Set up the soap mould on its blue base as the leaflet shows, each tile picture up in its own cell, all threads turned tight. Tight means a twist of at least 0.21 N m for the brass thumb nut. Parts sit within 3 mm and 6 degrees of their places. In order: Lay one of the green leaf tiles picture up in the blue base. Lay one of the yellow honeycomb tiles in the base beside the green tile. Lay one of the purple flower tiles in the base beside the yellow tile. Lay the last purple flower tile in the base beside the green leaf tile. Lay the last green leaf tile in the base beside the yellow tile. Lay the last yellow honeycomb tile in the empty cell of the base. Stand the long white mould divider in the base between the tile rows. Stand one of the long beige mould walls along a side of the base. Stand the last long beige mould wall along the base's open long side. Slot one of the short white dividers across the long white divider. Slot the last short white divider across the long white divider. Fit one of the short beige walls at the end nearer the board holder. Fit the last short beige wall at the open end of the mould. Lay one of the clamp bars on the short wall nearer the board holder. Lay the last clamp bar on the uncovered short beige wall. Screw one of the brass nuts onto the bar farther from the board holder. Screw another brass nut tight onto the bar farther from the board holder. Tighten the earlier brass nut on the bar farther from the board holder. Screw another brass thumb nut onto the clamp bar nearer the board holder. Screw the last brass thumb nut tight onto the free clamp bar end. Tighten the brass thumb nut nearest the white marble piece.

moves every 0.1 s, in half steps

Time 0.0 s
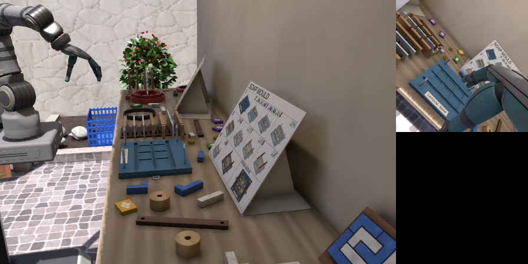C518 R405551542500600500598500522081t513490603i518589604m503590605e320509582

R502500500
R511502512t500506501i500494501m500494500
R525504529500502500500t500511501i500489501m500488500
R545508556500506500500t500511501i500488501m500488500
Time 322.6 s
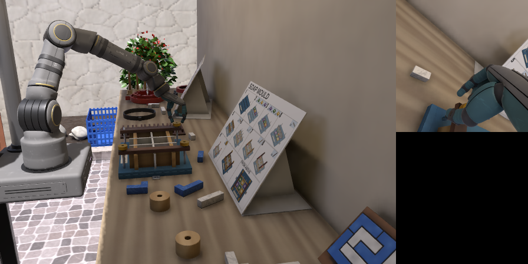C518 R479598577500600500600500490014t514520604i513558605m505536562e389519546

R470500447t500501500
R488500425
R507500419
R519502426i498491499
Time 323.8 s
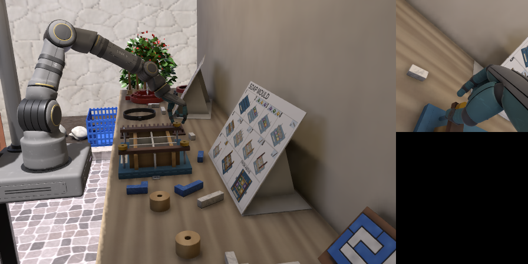C518 R480598576500600500600500491014t514520605i513558605m505536562e389518545

Rt501502499
Rt498500500
hold
R500496498t499495500i500504500
R500476498t499494500i500505500
R500450498
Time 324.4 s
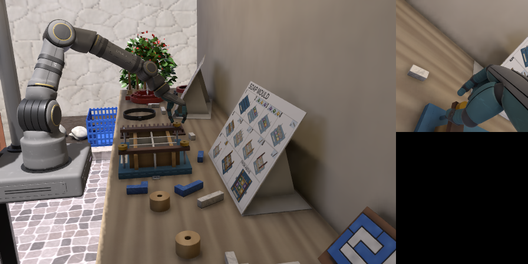C518 R480597576500600500600500490018t513518604i513561605m505536562e389518544

R502418498
R502400498t500499500
R502406498
R502426498
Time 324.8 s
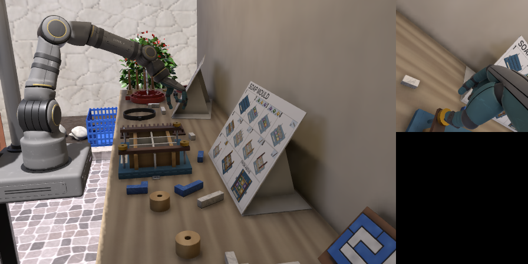C518 R480582576500600500600500490022t512515604i513563605m505536562e388515538

R500458498
hold
hold
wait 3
R504500499
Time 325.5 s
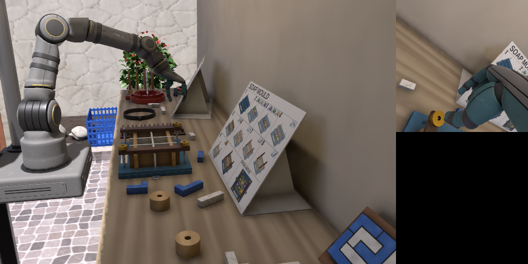C518 R480577576500600500600500490022t512515604i513563605m505536562e387514536

hold
hold
hold
hold
B500501500
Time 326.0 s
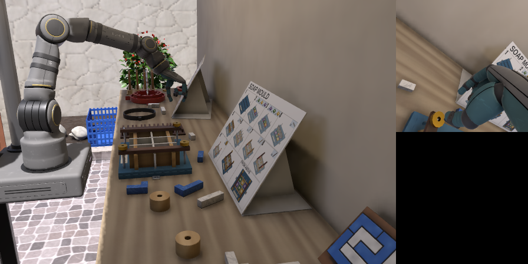C518 R480577576500600500600500490022t512515604i513563605m505536562e387514536

B500504500
B500510500
B501516500
B501521500
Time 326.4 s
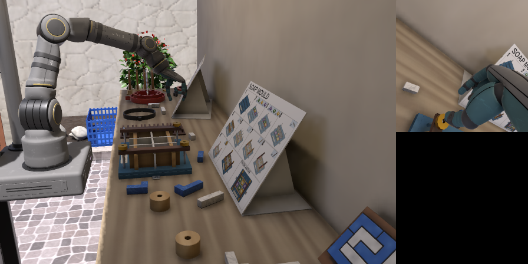C518 R479577580500600500600500490022t512515604i513563605m505536562e387514540

B501526500
B501531500
R500500500 B502536501
B502541501
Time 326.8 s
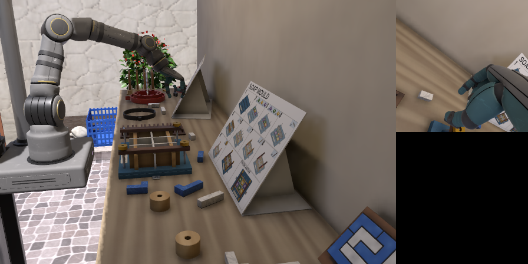C518 R478577593500600500600500491022t512515604i513563605m505536562e385514552

B502546501
B502550500
B502554500
B502558500
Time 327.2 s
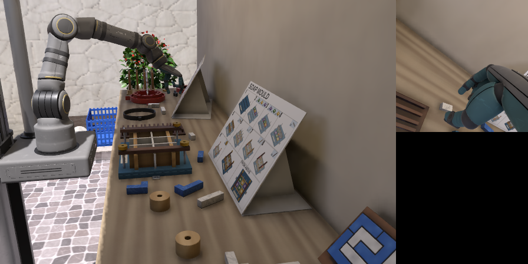C518 R475577613500600500600500491022t512515604i513563605m505536562e383514571

B503562501
B503565501
B503568501
B503571501
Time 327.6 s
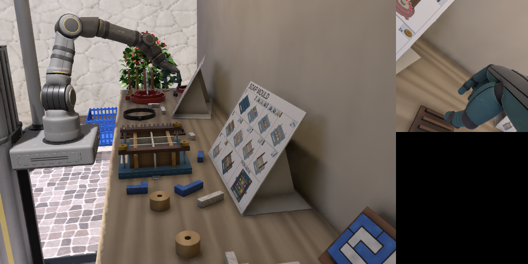C518 R471577640500600500600500491022t512515604i513563605m505536562e379514597

B503574501
B503576501
B503578500
B504579500
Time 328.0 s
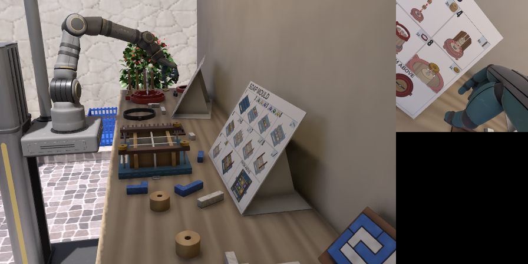C518 R467577671500600500600500491022t512515604i513563605m505536562e375514627

B504580501
B503581501
B503581501
B503581501
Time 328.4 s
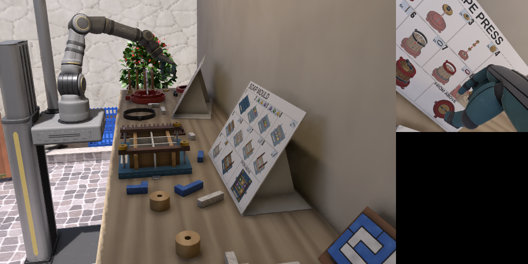C518 R462577703500600500600500491022t512515604i513563605m505536562e370514659

B504581501
B504580501
B504579500
B503577501
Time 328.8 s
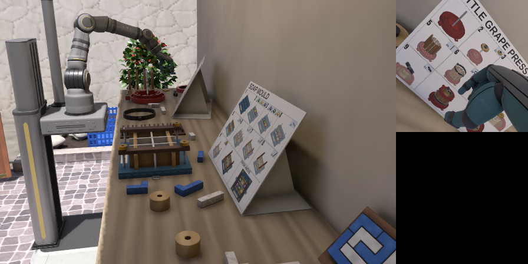C518 R457577735500600500600500491022t512515604i513563605m505536562e366514691

B503575501
B503573501
B503571500
B503568500
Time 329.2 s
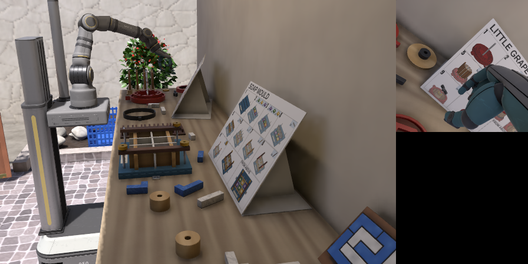C518 R453577765500600500600500492022t512515604i513563605m505536562e361514721

B503565501
B502561501
B502557501
B502553500
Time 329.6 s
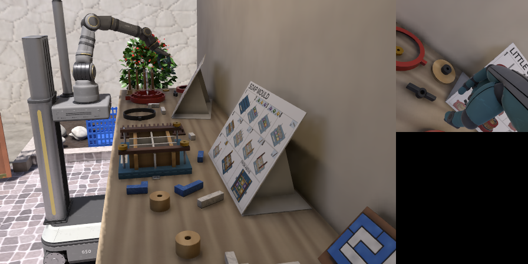C518 R449577789500600500600500492022t512515604i513563605m505536562e357514745

B503549500
B502545500
B502540501
B501535501
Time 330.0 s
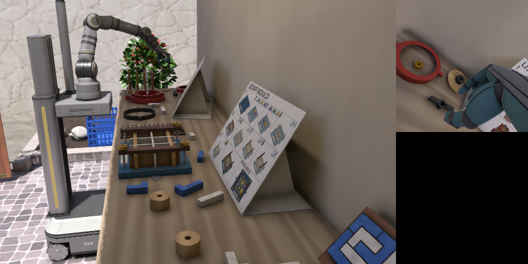C518 R446577806500600500600500492022t512515604i513563605m505536562e355514764

B501530500
B501525500
B501520500
B501514500
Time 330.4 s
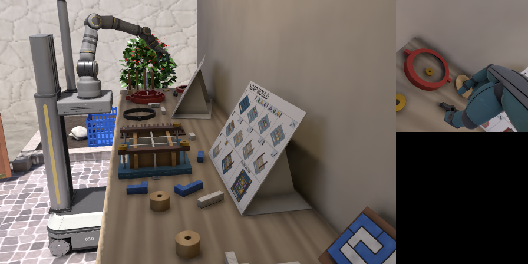C518 R445577816500600500600500492022t512515604i513563605m505536562e353514774

B500509500
hold
hold
hold
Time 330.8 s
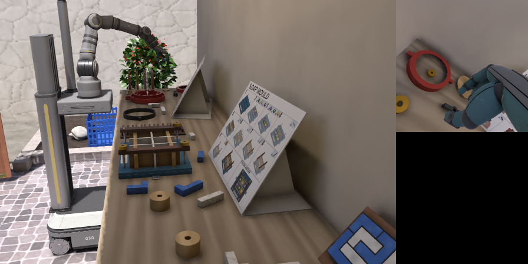C518 R444577817500600500600500492022t512515604i513563605m505536562e353514776

hold
hold
R515510503500496500500t500498500i500503500
R531522510500490500500
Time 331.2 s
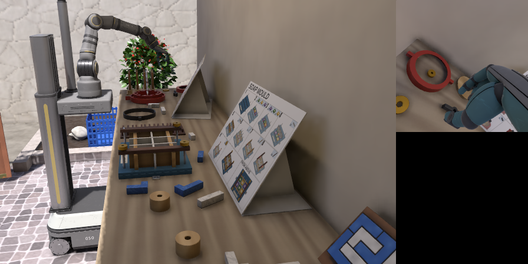C518 R445578818500600500600500493023t512515604i513564605m505536562e353514777

R551540520500482500500i500502500
R567552526500476500500
R580564530500472500500
R587568532500470500500
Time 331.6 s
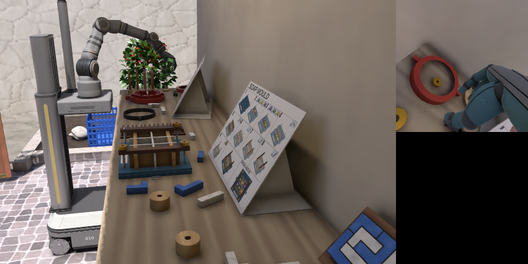C518 R457587823500600499600500507025t512514604i513565605m505536562e361519783

R589570534502468500500
R590570536502468500500
R585566533502470500500
R578560530502472500500
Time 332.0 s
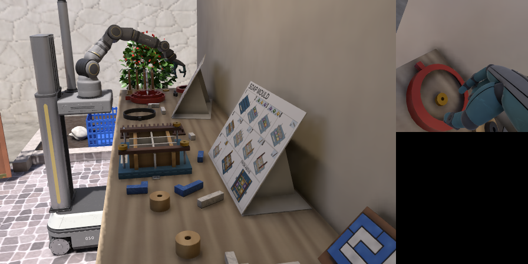C518 R472599829499600499597501525025t512514604i513565605m505536562e377529787

R562548523502478500500
R544534515502484500500
R524518509502490498500
hold
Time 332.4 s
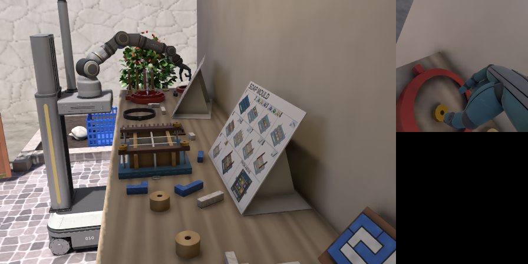C518 R479605832500600499594501534025t512514604i513565605m505536562e387538787

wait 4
R500498498
hold
hold
R501514494
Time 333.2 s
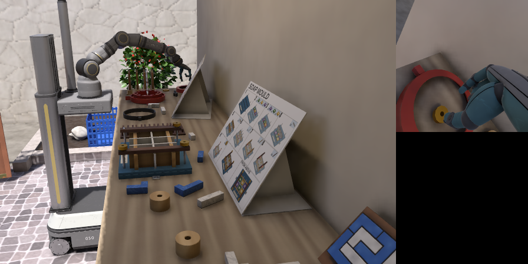C518 R479605832500600500594500535025t512514604i513565605m505536562e387538787

R501532487
R502556481500500502500
R504566481
R503564485
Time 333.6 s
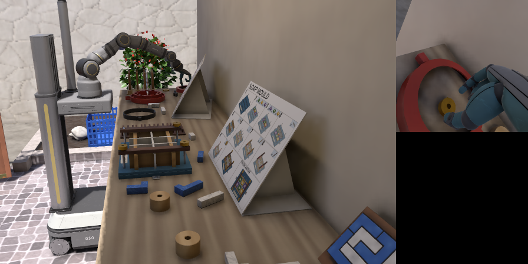C518 R479614829500600500594501535025t512514604i513565605m505536562e389540786

R500550492
R500528498
hold
hold
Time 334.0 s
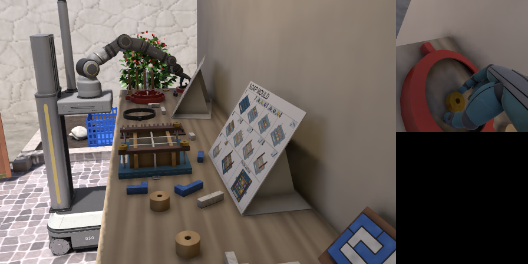C518 R479619829500600500594500535025t512514604i513565605m505536562e390542787

hold
Rt500503500i500497500
Rt500509500i500492500
Rt500512500i500488500
Rt500503500i500497500
Rt501507498i501493498m500500498
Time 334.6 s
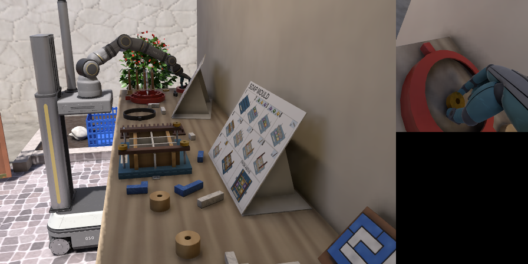C518 R479619829500600500594500535014t512521605i513558606m505536562e390542787

Rt502512496i502488496m500500497
R502496498t502515496i502486496
R500476498t501515496i502486496m500500497
R499450494m500500497
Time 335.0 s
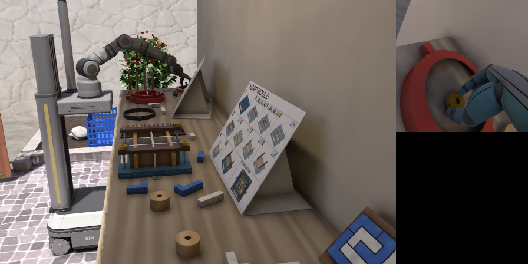C518 R480618829500600500594501535012t513522604i513557605m506536559e390542787

R491420479502494500500
R484404454500486500500m500500497
R472416420500474500500
R461442394500466500500
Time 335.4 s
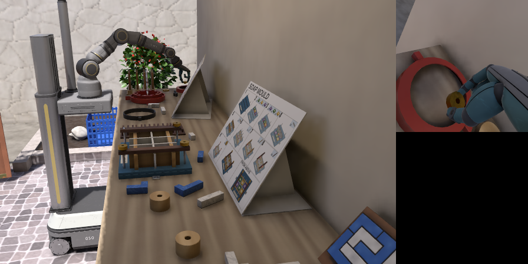C518 R477604823500600500591500541012t513522604i513557605m506537555e387532780

R452468375500460502500m500500498
R447478370500456502500
R447480368500456500500
R447482368500454500500e466464409
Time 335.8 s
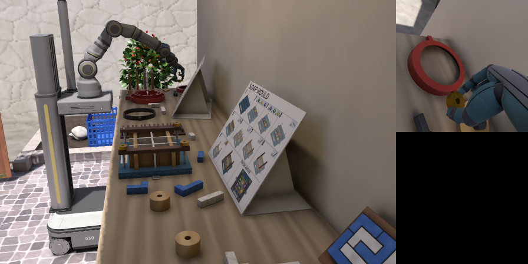C518 R469599801500600500578500562012t513522604i513557605m506537554e383520760

R447482368500456500500m500501499
R449484368500456502500
R449484368500456502500
R449484368500454502500
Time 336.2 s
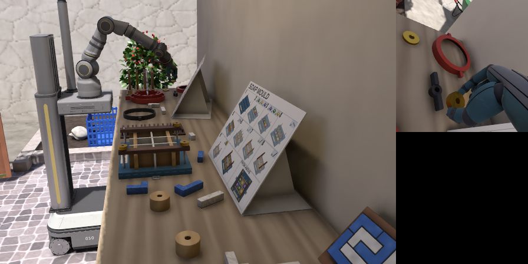C518 R460596779500600500560500580013t513522604i513557605m506538553e377516748

R449484368500454502500
R449484368500456502500
R448484366500456502500
R448484366500456502500
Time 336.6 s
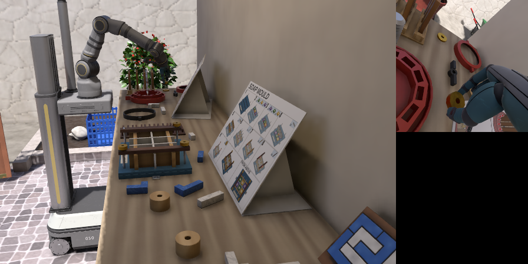C518 R451593756500600500536500593013t513522604i513557605m506538553e374515741

R448484366500456502500
R449484368500456502500
R449484368498456502500
R449484368498456502500
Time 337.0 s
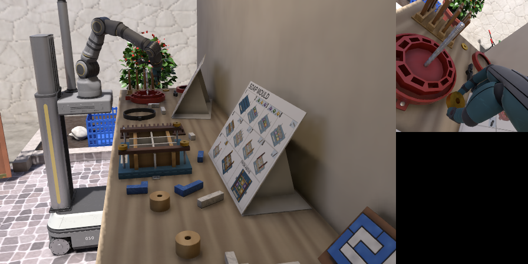C518 R443590733500600500511500599013t513522604i513557605m506538553e375517734

R449486370498458502500
R453488377500460502500
R462490400500468502500
R472492428500476502500
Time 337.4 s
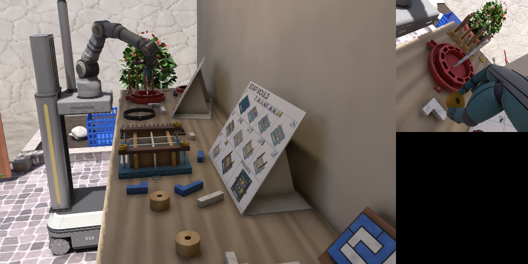C518 R435588712500600501487499599013t513522604i513557605m506538553e377521726

R483494461
R492498483498494500500
hold
hold
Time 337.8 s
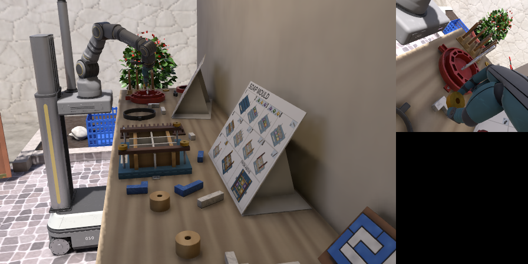C518 R432587707500600500481500598013t513522604i513557605m506538553e378523724

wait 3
R502500502
hold
hold
B500498500
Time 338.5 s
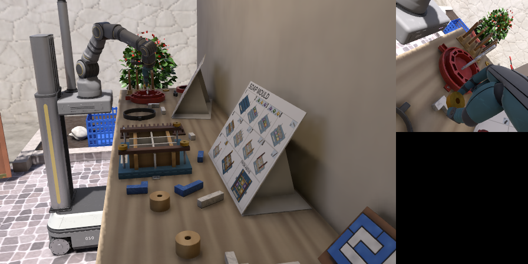C518 R433588707500600500481500598013t513522604i513557605m506538553e378523724

B499493500
B497486500
B495477500
B494469500
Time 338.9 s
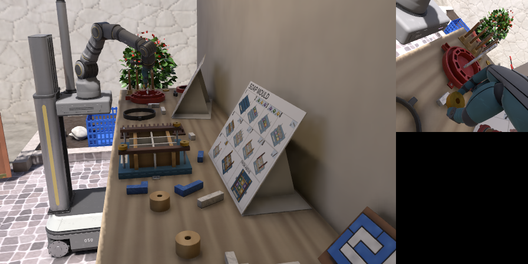C518 R433588701500600499481500598013t513522604i513557605m506538553e378523719

Rt502515496 B493462500
R502500498 B492455500
B490449500
B489443500
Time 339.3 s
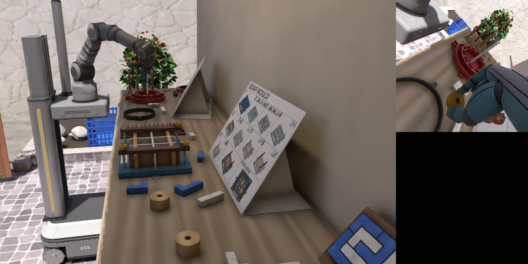C518 R433588682500600500481500598012t513522604i513557605m506538553e378523702

B488438500
B487433500
B486429499
B486427499
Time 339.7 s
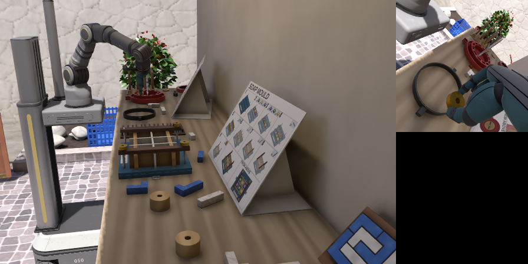C518 R433588654500600500481500598012t513522604i513557605m506538553e378523675

B486425500
B486424500
B486424500
B486425500
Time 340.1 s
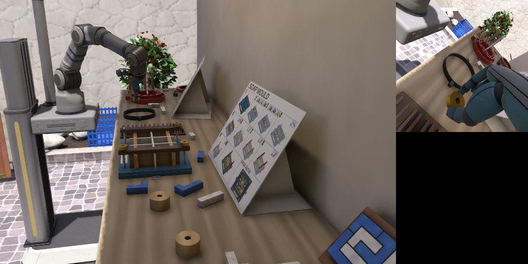C518 R433588623500600500481500598012t513522604i513557605m506538553e378523644

B486426500
B486428500
B487432500
B488437500
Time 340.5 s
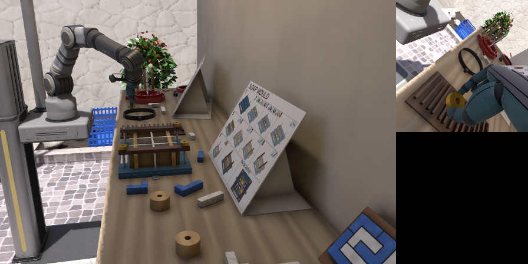C518 R433588594500600500481500598012t513522604i513557605m506538553e378523614

B489442500
B489447500
B491453500
B492460499
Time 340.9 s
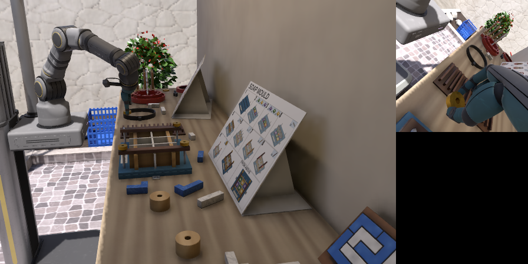C518 R433588573500600500481500598012t513522604i513557605m506538553e378523592

B494467499
B495475500
B497483500
B498491500
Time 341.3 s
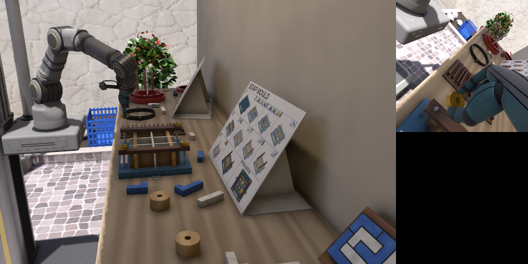C518 R433588563500600500481500598012t513522604i513557605m506538553e378523581

hold
hold
hold
hold
R500502500
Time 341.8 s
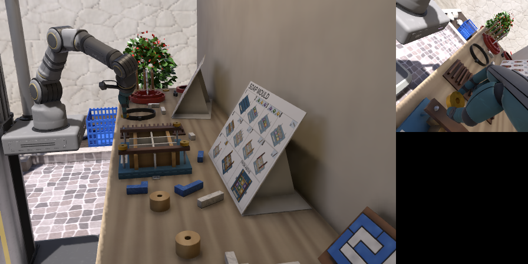C518 R433588563500600500481500598012t513522604i513557605m506538553e378523580

R497510497
R494520493
R494526491500502500500
R494524493
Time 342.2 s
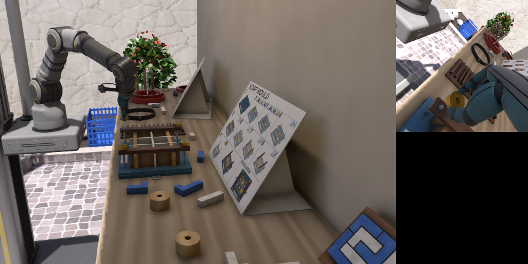C518 R432591562499600500482500598012t513522604i513557605m506538553e379523580

R497516495
hold
hold
hold
hold
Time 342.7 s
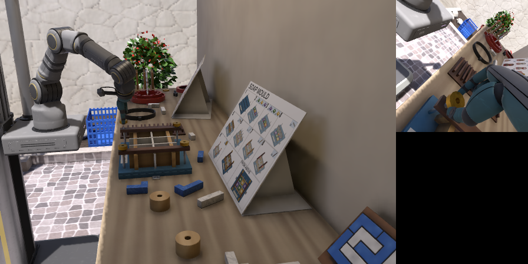C518 R432593561500600500482500598012t513522604i513557605m506538553e379524579

R500500502
R500506502
R500510502
R500512502
R500512500
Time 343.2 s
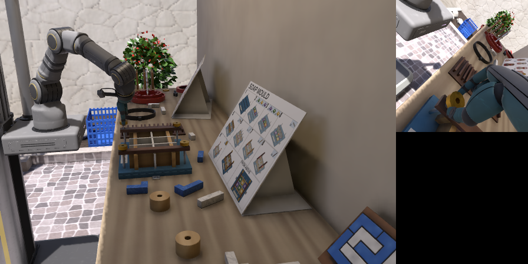C518 R432594562500600500482500598012t513522604i513557605m506538553e379524579

R500510500
R500510500
R500510500
R500510500
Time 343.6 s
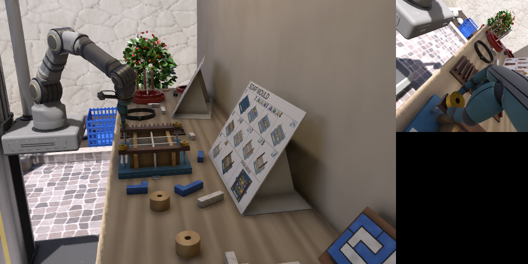C518 R432596562500600500482500598012t513522604i513557605m506538553e379524579

hold
hold
hold
R500500500500544498500
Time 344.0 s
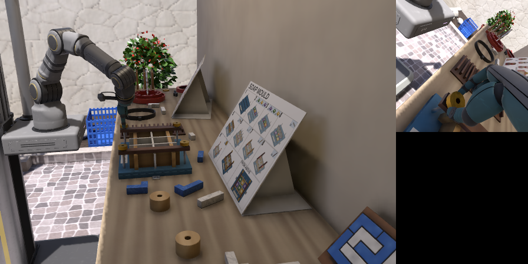C518 R432597562500600500482500598012t513522604i513557605m506538553e379524579

R500500500500590498500
R500498500500626498500
R500498500500626500500
R500498500502590500500
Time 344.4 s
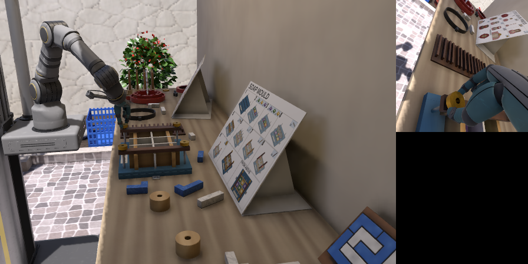C518 R432597562500600499541501591012t513522604i514557605m506538553e370517583

hold
hold
hold
Rt503511497i501489497
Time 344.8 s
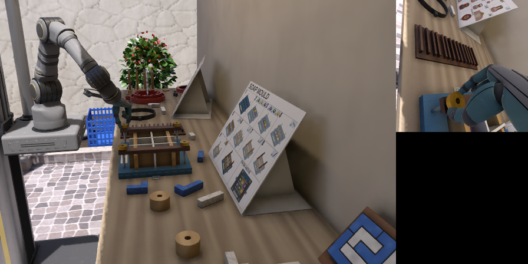C518 R432597562500600500559500581012t512522604i514557605m506538553e367515586

Rt501504499i500496499
R500500502t500501500i500499500
R503498514i500499500
R501498524t500501500
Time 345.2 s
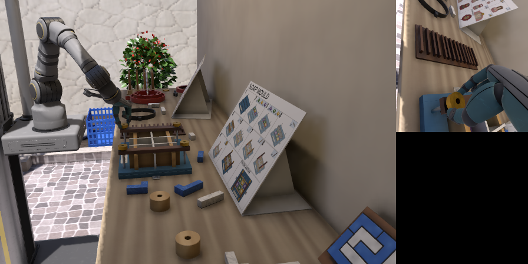C518 R432597562500600500558500581015t512520604i513558605m506538553e367515586

R480498529
R456500524t501505499i500499500
R461500498t502508499i500499500
R487500470t501504499m500500501
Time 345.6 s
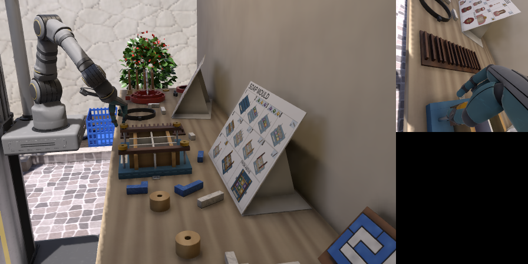C518 R427597565501600500558500581013t512522604i513556605m506538553e363513589

R528500451t501500500i500501500m500499505
R557500451t501498500m500500505
R570500462498500500500i499501500m500500505
R567502477i499493499m500500504
